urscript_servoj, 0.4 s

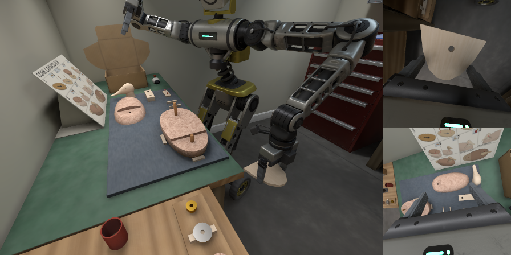R joints 115 56 -69 118 -85 105 80, 405 -222 1161, 51 1 -86, -26 -95 -16, 99. L joints 23 92 -58 102 -96 56 -89, 298 488 744, 0 0 -100, -98 19 0, 101. Torso joints 362. Base. Camera 746 643 1197, -52 -66 -54, -76 65 -6
servoj([1.9994, 0.9791, -1.2060, 2.0625, -1.4870, 1.8387, 1.3916]) # right
rq_move(24) # right
servoj([0.4032, 1.6131, -1.0072, 1.7874, -1.6712, 0.9712, -1.5476]) # left
rq_move(20) # left
set_torso([0.362])
set_base([0.000, 0.000, 0.0000])

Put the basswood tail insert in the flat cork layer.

servoj([2.0014, 0.9777, -1.2049, 2.0599, -1.4859, 1.8405, 1.3906]) # right
servoj([0.4113, 1.6319, -1.0007, 1.8034, -1.6583, 0.9828, -1.5572]) # left
rq_move(26) # left
